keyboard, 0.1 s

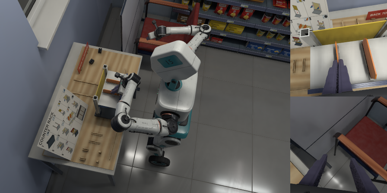R 164 1638 1315, -20 87 46, 91 0 41, 60. L -107 1506 750, -51 85 10, 19 0 98, 2. Base. Camera 1792, 6 90 43, 100 -7 0

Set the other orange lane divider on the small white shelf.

L> f1 x2
